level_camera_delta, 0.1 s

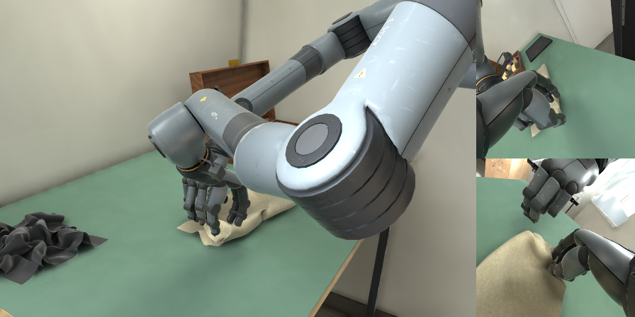R -57 423 791, -5 99 -12, -53 -13 -84, 6, tips 16 39 123, 25 63 125, 6 59 124, -14 43 56. L -9 380 684, 1 100 0, -65 1 -76, 36, tips 16 -20 124, 26 -73 124, 6 -73 125, -13 -40 67. Base. Camera 1224, 1 34 94, 100 -4 0

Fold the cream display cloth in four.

R500500500500500500511t499496501i501511501m500507501r500500500 L500500500t500500500i500500500m500500500r500500500
